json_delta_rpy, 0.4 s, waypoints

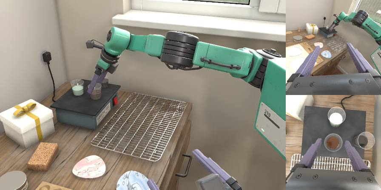R 518 -575 141, 38 -27 -89, -57 -82 0, 69. L 449 115 327, 7 -97 -21, -91 -15 38, 80. Camera 594 457 687, -22 -84 -50, -97 25 0

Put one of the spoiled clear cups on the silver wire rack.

{"right": {"position": {"x": 11.0, "y": -7.3, "z": -22.9}, "rotation": {"roll": 0.0, "pitch": -0.1, "yaw": -0.1}, "grip": 0.79}, "left": {"position": {"x": -0.3, "y": 0.0, "z": 0.1}}}
